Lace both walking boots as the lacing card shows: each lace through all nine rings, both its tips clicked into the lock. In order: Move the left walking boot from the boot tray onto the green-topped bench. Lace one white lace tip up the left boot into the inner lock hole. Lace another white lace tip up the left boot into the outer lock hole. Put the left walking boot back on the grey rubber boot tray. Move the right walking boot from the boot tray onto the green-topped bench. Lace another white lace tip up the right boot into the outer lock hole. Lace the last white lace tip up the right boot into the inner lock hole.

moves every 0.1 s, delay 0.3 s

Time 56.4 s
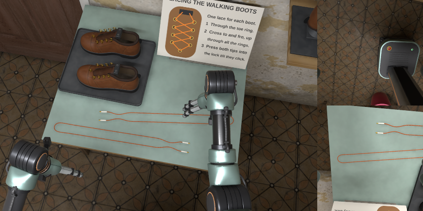C568 R542760347500600500400500508126t500425646i512574647m488574647e543718269 L419762301500600500600500492126t500575645i512426647m488426647e395730230

R501499499 L501499499
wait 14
L501498497
hold
hold
hold
hold
hold
hold
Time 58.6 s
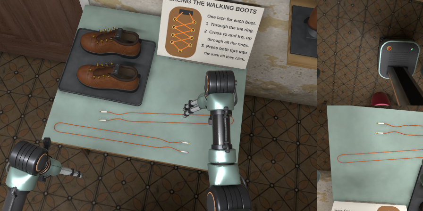C568 R542760347500600500400500508126t500425646i512574647m488574647e543718269 L419762300500600500600500492126t500575645i512426647m488426647e394730229

hold
R501499498
R501498497
hold
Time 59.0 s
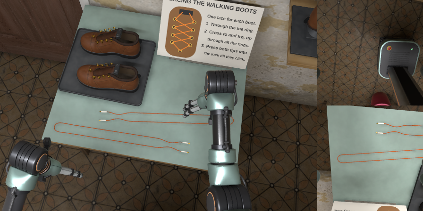C568 R542760347500600500400500508126t500425646i512574647m488574647e543718269 L419762300500600500600500492126t500575645i512426647m488426647e394730229

hold
hold
R507501499500506500500t500508500i500492500m500492500 L505493506503503498500t500492500i500509500m500509500
R514504499500514500500t500512500i500488500m500488500 L510486515506508496500t500488500i500512500m500512500
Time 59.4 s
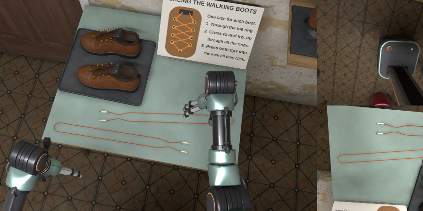C568 R542760347500600500400500508126t500425646i512574647m488574647e543718269 L419762300500600500600500492126t500575645i512426647m488426647e394730229

R525508500500525500500t500511500i500489500m500489500 L516475527511514494500t500489500i500511500m500511500
R534511500500535500500t500509499i500490499m500490499 L523465537516519492500t500491500i500504500m500504500
R538512500499540500500t500507500i500489500m500489500 L527457540519522491500i500504500m500504500
R540512499499543500500t500506500i500489500m500489500 L528453540521523491500t500501500i500504500m500504500
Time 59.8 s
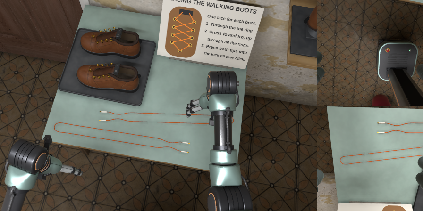C568 R544761347500600500401500517117t500432646i512566647m488566647e544718268 L421760303503600503599497487117t500568646i512434647m488434647e394730231

R541510498500544499500t500506500i500488500m500488500 L528449537522523492500t500501500
R542509497500545499500t500507500i500489497m500489497 L527446534522523493500i500499500m500499500
R541508496500544499500t500507500i500489492m500489492 L525448527521521494500t500493501i500505501m500505501
R543507496500545499500t500508499i500487485m500487485 L522452523519519495500t500498500i500501500m500501500
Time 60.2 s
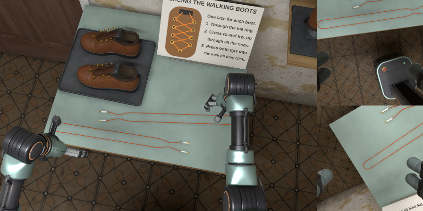C568 R561767346500600498431501572091t500443646i512551647m488551647e557719268 L434740322523593527587492452103t500561646i512441647m488441647e395727245

R543507495500545499500t500509497i500488487m500488487 L516465515514513497500t500494500i500505500m500505500
R542505495501544500500t500509493i500489492m500489492 L509479507508507498500t500502499i500498499m500498499
R542504493501544500500t500509490i500490497m500490497 L504490502504503499500t500502499
R543502492501545499500t500512487i500489499m500489499
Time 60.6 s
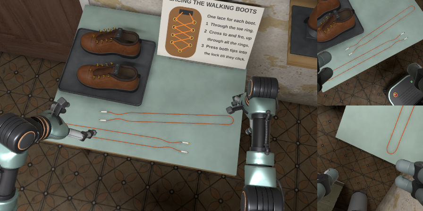C568 R579770344500600498488502599065t500452645i512534636m488534636e568719267 L444720333541581542569502428097t500558646i512444647m488444647e396724254

R542501491500544499500t500511490i500488499m500488499 Li500499500m500499500
R541501491501543500500t500508494i500495500m500495500 L500500498
R541499491501544500500t500506498i500495500m500495500
R540499490501543499500t500505500
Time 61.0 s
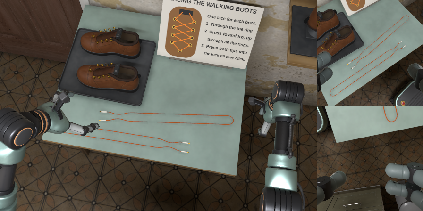C568 R596772341500600498550502587038t500467633i512522631m488522631e579717264 L446716334544578544566505425100t500559646i512442646m488442646e396723255

R535497491501537499500t500506500
R526498492501528500500t500507500
R516498495501518500500t500506500
R506499498500508500500t500505500
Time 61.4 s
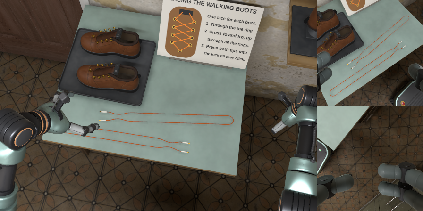C568 R613773337500600499591500542024t500474629i512516631m488516631e589715261 L446716334544578544566505425100t500559645i512442647m488442647e396723255

Rt500501500i500499500m500499500
R500498499t500502499i500498499m500498499
Rt500501500i500499500m500499500
Rt500503499i500498499m500498499
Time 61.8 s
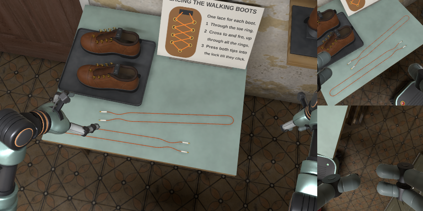C568 R619772335499600500598501521017t500481629i512515631m488515631e591714260 L446716334544578544567505425100t500559645i512442647m488442647e396724255

Rt500502500i500501500m500501500
hold
R499499498t500500501
R498499499 L498499499
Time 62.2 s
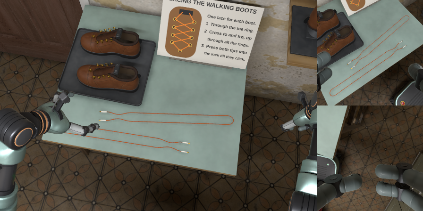C568 R619772336499600500598501521013t500483629i512514630m488514630e591713261 L446716334544578544567505425100t500559645i512442647m488442647e396724255

hold
hold
hold
hold
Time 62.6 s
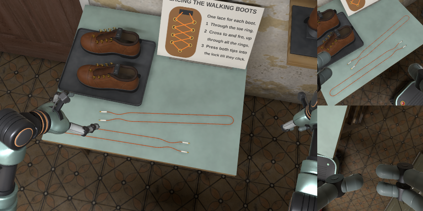C568 R618772336499600500598501521014t500484630i512515630m488515630e591714261 L446716334544578544567505425100t500559645i512442647m488442647e395723255

B503504498
B508512494
B514521489
B520530484
